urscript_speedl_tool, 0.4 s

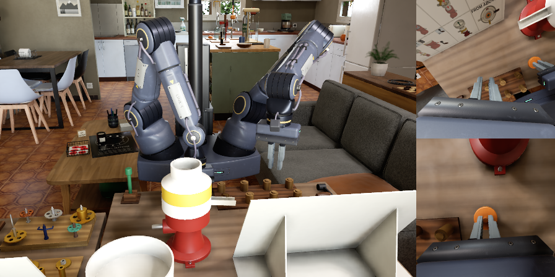R -34 585 944, 2 99 -15, -99 0 -14, 12. L 190 411 870, 0 100 0, -92 0 39, 14. Base. Camera 614, 0 36 93, 100 0 0

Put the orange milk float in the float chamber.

speedl(in_tool([0.013, 0.000, -0.077, 0.00, 0.00, 0.00]), a=5) # right
rq_move(255) # right
speedl(in_tool([0.000, 0.000, 0.000, 0.00, 0.00, 0.00]), a=5) # left
rq_move(223) # left
set_base([0.000, 0.000, 0.000])
